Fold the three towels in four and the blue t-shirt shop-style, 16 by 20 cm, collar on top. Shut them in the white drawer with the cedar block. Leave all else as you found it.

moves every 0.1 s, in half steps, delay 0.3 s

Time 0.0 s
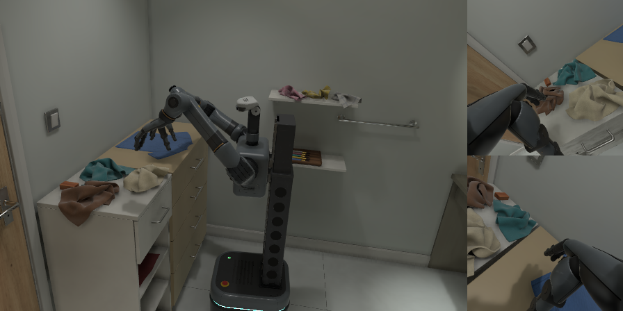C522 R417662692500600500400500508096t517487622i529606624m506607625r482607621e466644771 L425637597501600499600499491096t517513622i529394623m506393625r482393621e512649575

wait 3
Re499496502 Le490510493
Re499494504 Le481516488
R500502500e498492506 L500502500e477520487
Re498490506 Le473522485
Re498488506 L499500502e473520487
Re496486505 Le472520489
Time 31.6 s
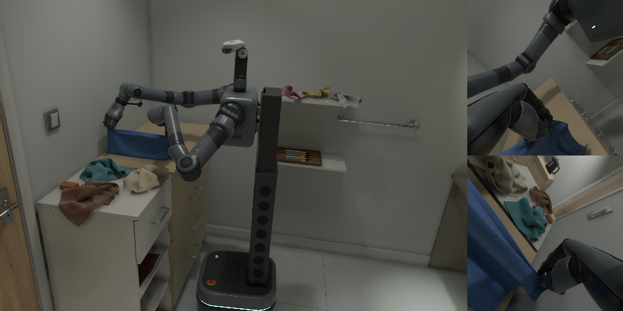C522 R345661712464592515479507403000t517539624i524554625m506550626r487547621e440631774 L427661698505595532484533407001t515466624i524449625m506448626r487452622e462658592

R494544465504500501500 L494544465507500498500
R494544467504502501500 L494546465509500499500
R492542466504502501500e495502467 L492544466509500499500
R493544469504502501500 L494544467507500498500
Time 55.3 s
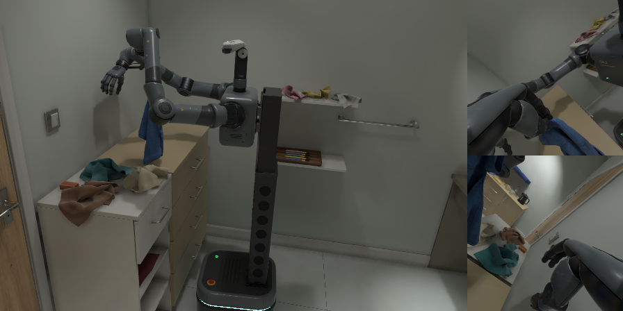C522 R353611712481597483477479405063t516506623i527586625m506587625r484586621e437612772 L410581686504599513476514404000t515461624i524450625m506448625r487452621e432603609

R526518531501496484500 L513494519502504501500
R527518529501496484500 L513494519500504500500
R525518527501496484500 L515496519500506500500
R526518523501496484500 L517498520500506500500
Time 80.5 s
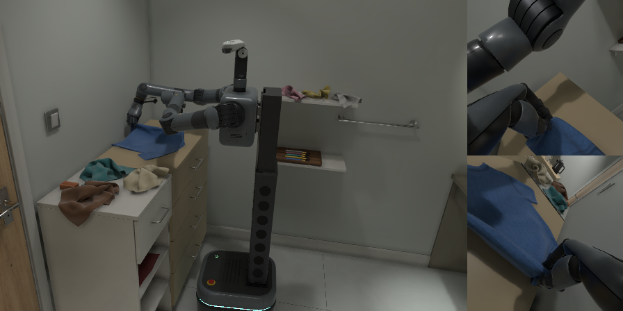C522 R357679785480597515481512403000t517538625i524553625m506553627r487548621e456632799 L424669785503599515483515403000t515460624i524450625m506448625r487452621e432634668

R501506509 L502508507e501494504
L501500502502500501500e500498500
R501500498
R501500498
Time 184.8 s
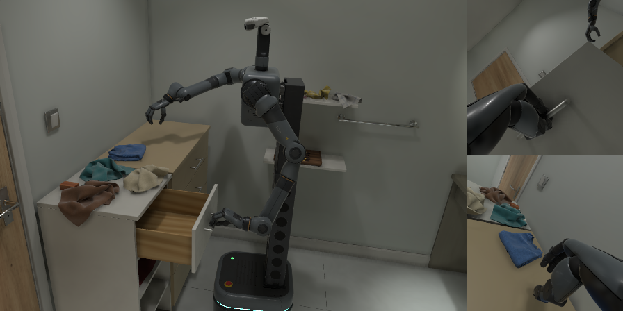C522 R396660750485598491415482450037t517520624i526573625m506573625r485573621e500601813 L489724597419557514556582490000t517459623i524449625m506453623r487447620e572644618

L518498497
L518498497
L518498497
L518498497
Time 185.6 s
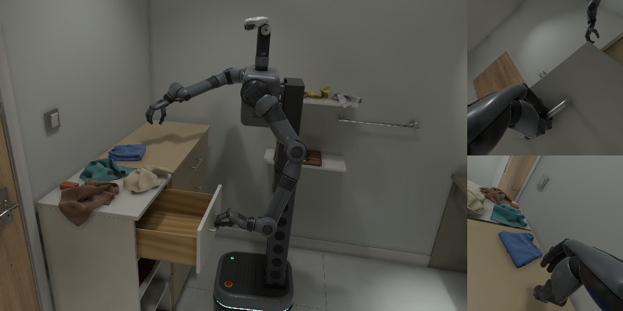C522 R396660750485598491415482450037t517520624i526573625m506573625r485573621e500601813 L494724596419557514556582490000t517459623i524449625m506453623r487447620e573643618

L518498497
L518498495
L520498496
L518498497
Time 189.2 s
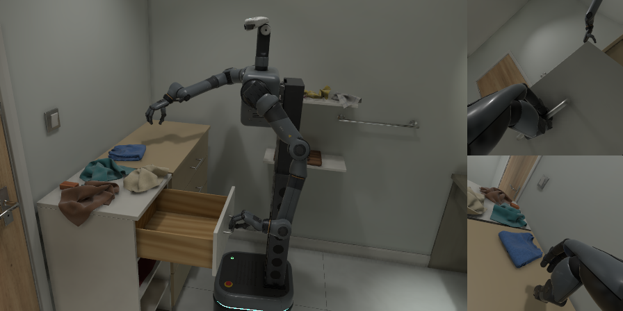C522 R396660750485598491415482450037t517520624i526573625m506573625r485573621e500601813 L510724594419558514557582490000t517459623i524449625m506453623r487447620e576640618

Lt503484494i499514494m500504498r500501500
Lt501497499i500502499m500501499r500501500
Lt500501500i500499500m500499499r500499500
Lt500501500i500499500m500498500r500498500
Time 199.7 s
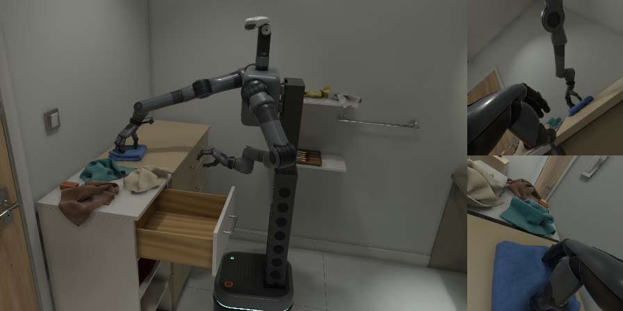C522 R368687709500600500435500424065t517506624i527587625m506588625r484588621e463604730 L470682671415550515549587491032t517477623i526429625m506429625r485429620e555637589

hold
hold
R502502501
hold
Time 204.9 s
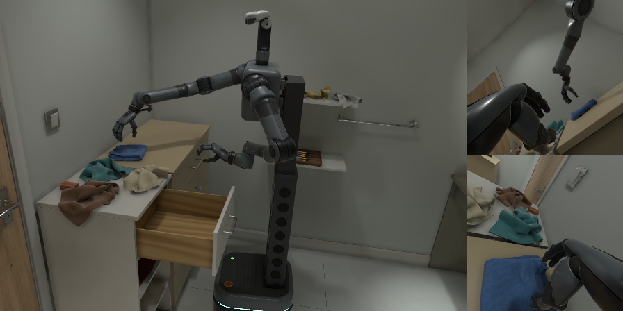C522 R366669709500600500430500428065t517506624i527587625m506588625r484588621e464606759 L470676672415550515549586491032t517477623i526429625m506429625r485429620e554631589

hold
R500506500e500508500 L500506500e500506500
R500518500e500522500 L500520500e500520500
R502536501e500536500 L500534500e500536500
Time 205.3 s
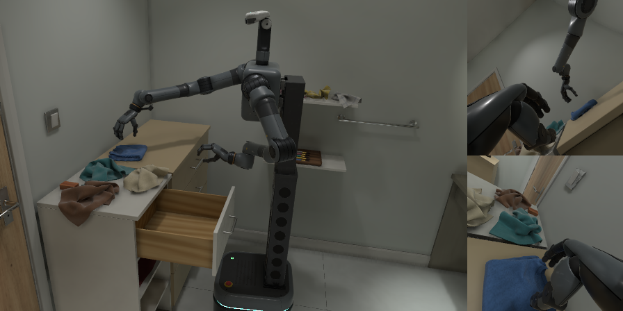C522 R367668709499600500430499429065t517506624i527587625m506588625r484588621e465607762 L470676672415550515549586491032t517477623i526429625m506429625r485429620e554631589

R500548500e501544498 L500546500e499544502
R500554500e500546494 L500554500e499548504
R500546500e501542498 L500546500e499544502
R500540500e500540500 L500540500e500542500
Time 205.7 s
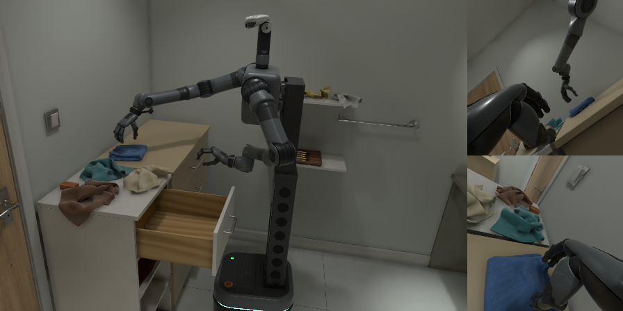C522 R367673709499600500430499429065t517506624i527587625m506588625r484588621e465611762 L470682672415550515549587491032t517477623i526429625m506429625r485429620e554635589

R500538500e500540500 L500540500e500542500
R500536500e499540502 L500536500e501540498
R500522500e499532504 L500522500e501532496
hold
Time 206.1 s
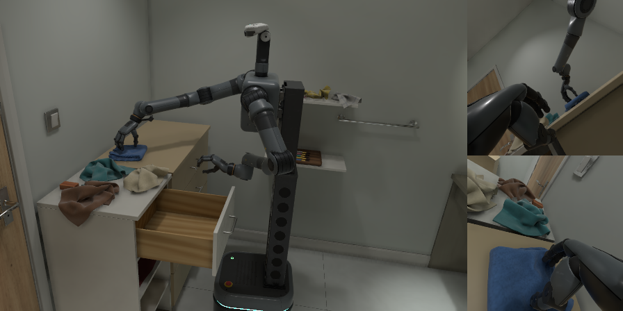C522 R367684709500600499430499429065t517506624i527587625m506588625r484588621e465621761 L470692672415550515549587491032t517477623i526429625m506429625r485429620e554645589

hold
hold
hold
hold
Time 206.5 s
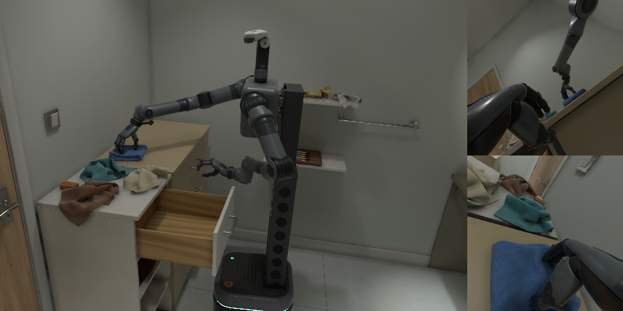C522 R367688709500600500430499429065t517506624i527587625m506588625r484588621e465627762 L470696672415550515549586491032t517477623i526429625m506429625r485429620e554651589

R500502500
R500504500
R500504500
hold
R500504500
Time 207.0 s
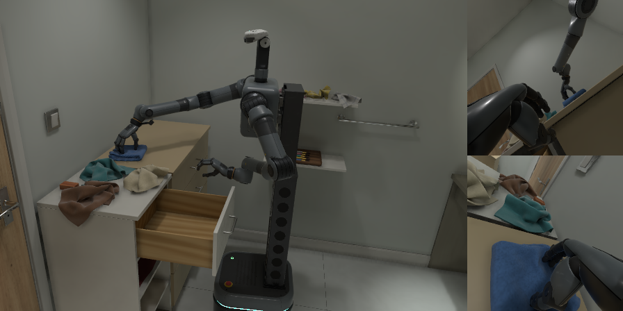C522 R367688709500600499430499429065t517506624i527587625m506588625r484588621e465627762 L470696672415550515549587491032t517477623i526429625m506429625r485429620e554651589

hold
R500504500
hold
R502504501
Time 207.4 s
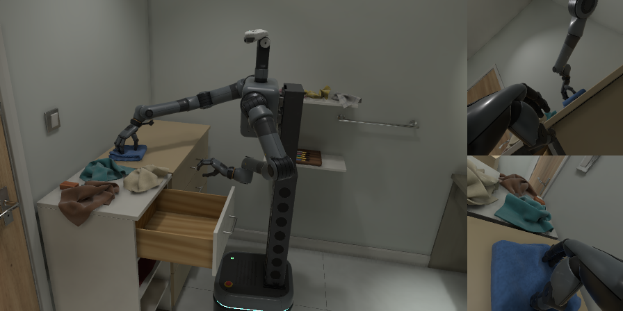C522 R367688709499600499430499429065t517506624i527587625m506588625r484588621e465627761 L470696672415550515549587491032t517477623i526429625m506429625r485429620e554651589

hold
R500502500
hold
R500502500
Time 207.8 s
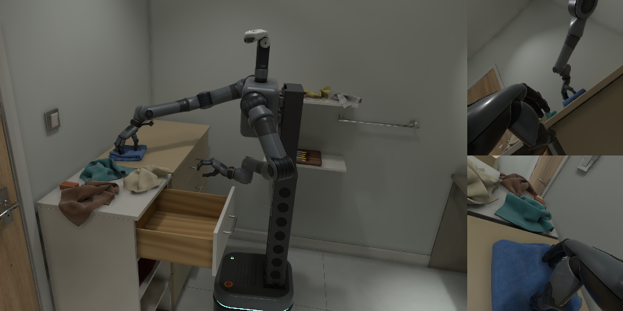C522 R367689709499600499430499429065t517506624i527587625m506588625r484588621e465628761 L470696672415550515549587491032t517477623i526429625m506429625r485429620e554651589

R500504500
hold
hold
hold
hold
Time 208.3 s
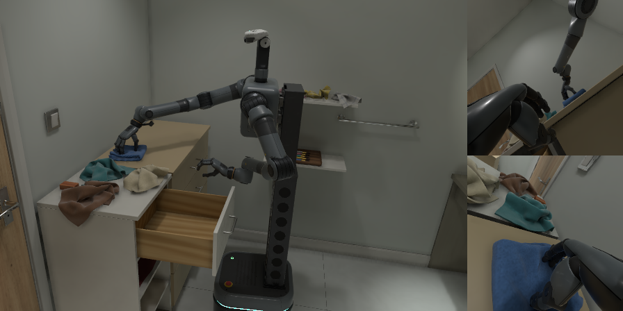C522 R367689709499600500430499429065t517506624i527587625m506588625r484588621e465628761 L470696672415550515549587491032t517477623i526429625m506429625r485429620e554651589

R507502498500502500500
R516502495
R527502494500502500500
R534502492
R541504488500504500500
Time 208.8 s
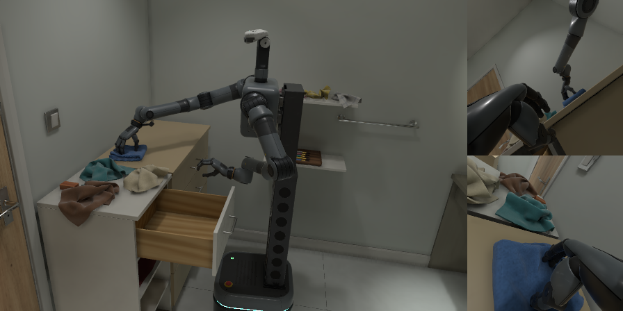C522 R368690709500600500429500429065t516506624i527587625m506588625r484588621e465628762 L470696672415550515549586491032t517477623i526429625m506429625r485429620e554651589

R544504486
R544502486500504500500t501500500
R544504486499504498500
R546504487499504498500
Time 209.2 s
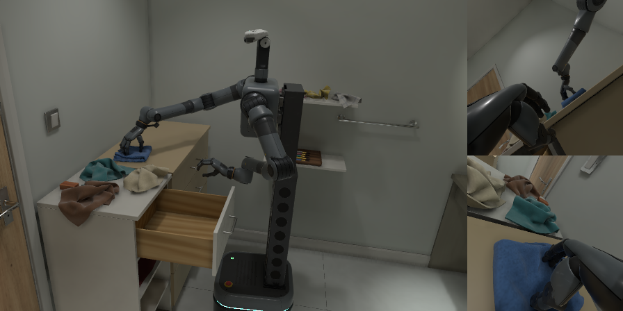C522 R376690707499600500428499431065t516506624i527587625m506588625r484588621e468631769 L470696672415550515549586491032t517477623i526429625m506429625r485429620e554651589

R546504487
R546504487500504500500
R543504488
R540504487500502500500
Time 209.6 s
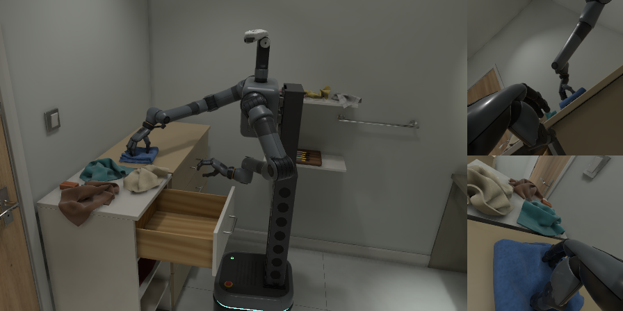C522 R385690704500600500426500433064t517506623i527587625m506588625r484588621e473635775 L470696672415550515549587491032t517477623i526429625m506429625r485429620e554651589

R535504490501502498500
R528504492
R521504494498502499500
Rm500499499
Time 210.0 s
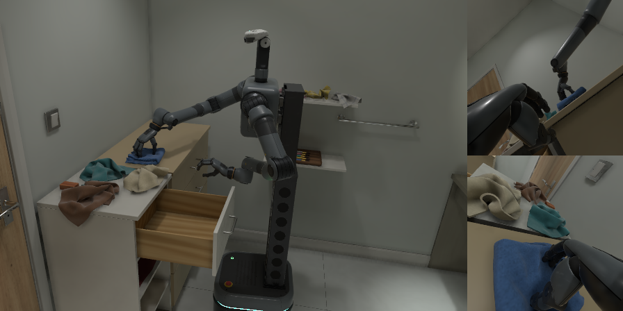C522 R394690701499600500424499435064t517506623i527587625m506588625r484588621e477638780 L470696672415550515549587491032t517477623i526429625m506429625r485429620e554651589

Ri500500499
hold
Rt501499500
hold
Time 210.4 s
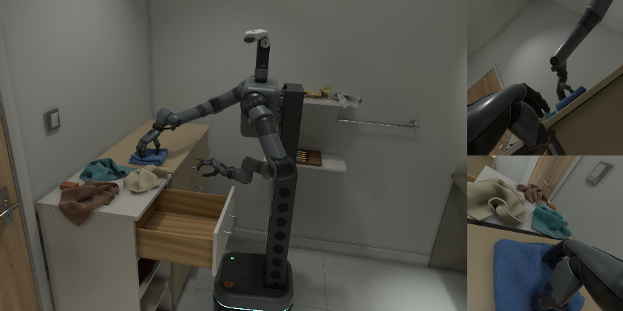C522 R397690700500600499424499435064t517507623i527587624m506587624r484588621e479639781 L470696672415550515549587491032t517477623i526429625m506429625r485429620e554651589

Rm500501500
Ri500500501m500501501
Le534500519
Ri500499501 Le569496540
Rt502500500 Le580494554
Le575492561
R502504501t501500501 Le570492565
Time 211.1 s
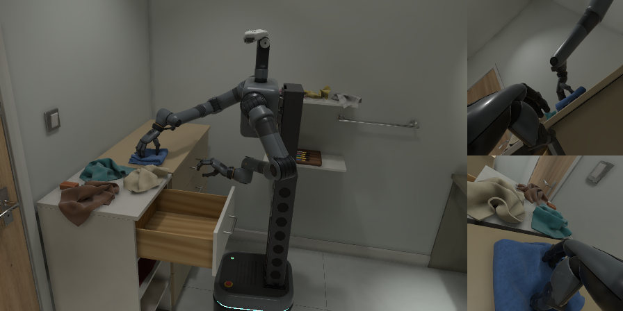C522 R397690700500600500424500435065t517506623i527588625m506588625r484588621e479639781 L470696672415550515549587491032t517477623i526429625m506429625r485429620e557651590

Le562490569
Le554490571
Ri500501500r500499500 Le547488571
Rt500507500i500497500m500498500r500495500 Le539490571
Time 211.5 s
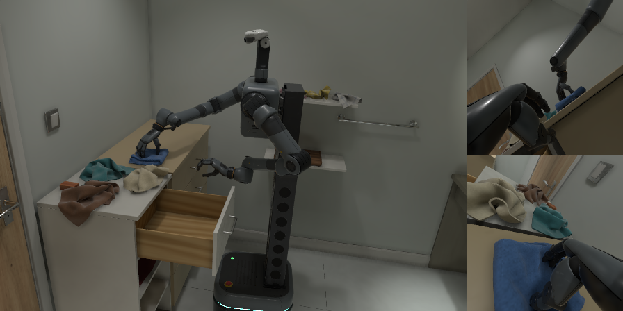C522 R398690700500600499424499435065t517506624i527587625m506588625r484588621e479639781 L470696672415550515549586491032t517477623i526429625m506429625r485429620e573649603

Rt500514499i500493500m500496499 Le533490571
Rt501520498i499490499m500494499 L498500499t500502500i500498500m500498500r500498500e526490565
R498500501t501519497i499490499m500493499r500496500 L493494496500504500500t500508500i501492500m500492500r499492500e511494531
R498496501i499491499m500492500r501492500 L486488491500510500500t500513500i501487500m500487500r499487501e497500489
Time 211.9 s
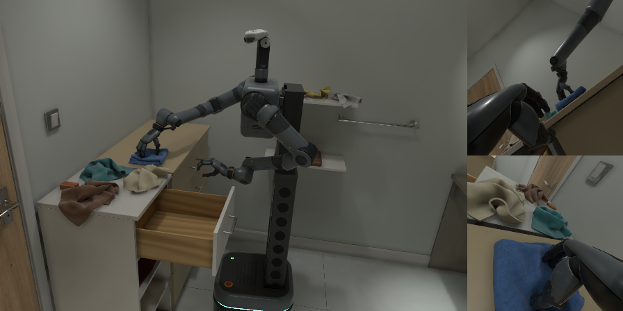C522 R398689700500600499424500435062t517508624i527586625m506587625r484585621e479639781 L470696672415550515549586491032t517477623i526429625m506429625r485429620e584647618

R498492499t500504499m500492500r501490500 L474478488500518500500t500517500i502484500m500483500r499484501e486504458
R498488499502498501500t500499501m500494500r501491500 L465470485501524498500t500516500i501484500m500484499r499485500
R498484499502496501500t499497501m500496500r501493500 L459466485499528498500t500511500
R498484501500496500500m500497500r500495500 L453464490499530498500
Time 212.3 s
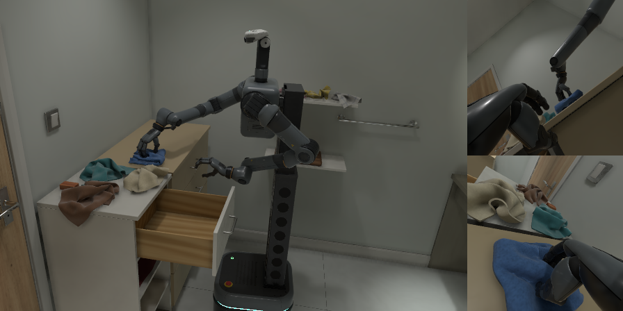C522 R398689700500600499424500435032t518527622i526574624m506578624r485578621e479639781 L468694671416550519549586488051t517487624i527419625m506420625r484419621e587645625

R498486501500496500500t500498501 L449462495499528498500m500498500r500498500
R498488501500494500500t500498501r500498500 L446462500497526495500
R494488505500484500500r500498500 L440460505493522489500
R493488510500474500500t500492501i500505501m500505501r499509500 L434456509488518484500
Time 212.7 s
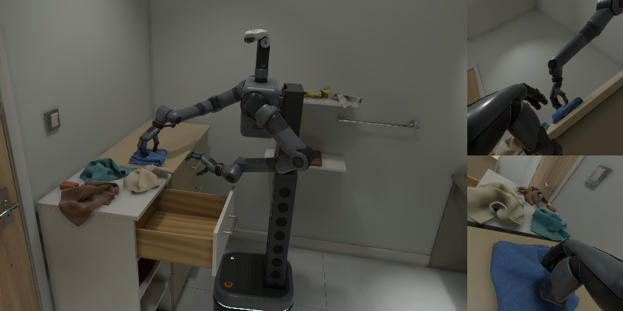C522 R397686701500600500425500434031t517525623i526572624m506573624r485569621e478638782 L458687669423552537547585477078t517500624i528406625m506406624r483407621e580648611

R491490516500472500500t500487500i501511501m500511501r499510500 L431454512487514481500
R491494514500482500500m500511501r499510500 L455470509491508487500
Rm500507500r499509500
L502500499
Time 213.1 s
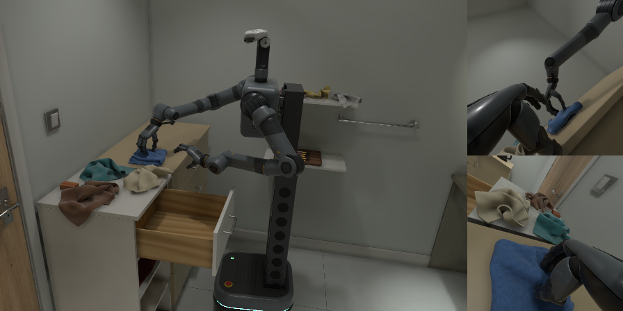C522 R396683702499600500435500424038t517520624i526575625m506575624r485572621e477634783 L445678670435561545550579465078t517500624i528406625m506406624r483406621e567653601

L502498499500500500500
R499496502500496500500t500499500 L493494502499502498500
R496494505500490500500 L478490504495504494500
R493494508500484500500 L463484505492506491500
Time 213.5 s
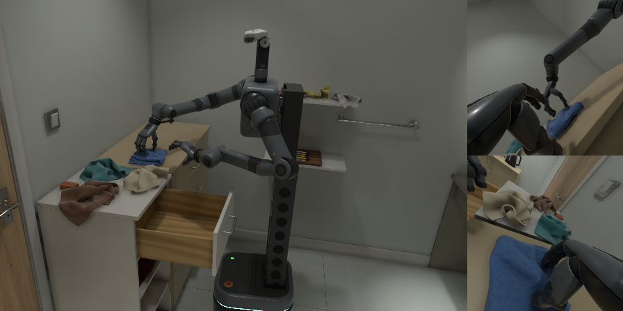C522 R395683703500600500440500420056t517511623i527583625m506584625r484582621e476633783 L441676671439565544553576461078t517500624i528406625m506406624r483406621e562657601

R493492508498478499500 L451480508490508486500
R494492506498478499500 L447484509487506481500
R495496503500480500500 L445492508484498478500
R495500503500484500500 L446496511484492476500
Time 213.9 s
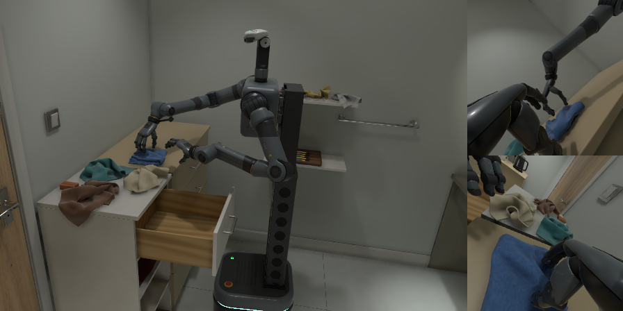C522 R395682704499600500447500415057t517510623i527583625m506584625r484583621e475631783 L436674672444570544555571456078t517500624i528406625m506406624r483406621e556659600

R495500503500486500500 L448498511484490476500
R495500503500484500500 L449502509482490476500
R496500501500484500500 L449502509482490476500
R496500499500486500500 L450504507482490478500
